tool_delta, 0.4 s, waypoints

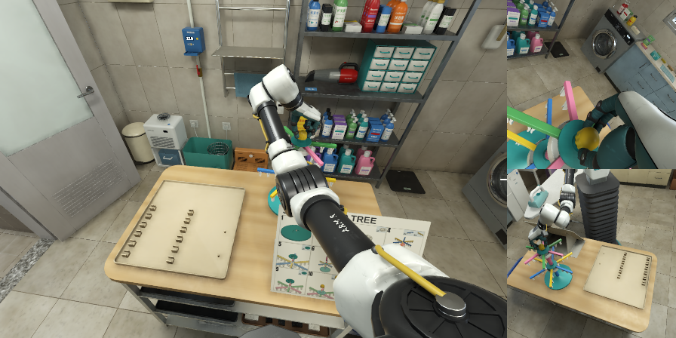R 167 426 650, 0 100 1, 95 0 30, 23, tips 14 28 124, 24 66 125, 6 66 125, -10 43 56, -22 42 51. Base. Head -30 42. Camera 790, 0 67 74, 100 0 0

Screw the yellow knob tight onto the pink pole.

R500500500500499482487t500501500i500500500m500500500r500500500l501500500 B500500500
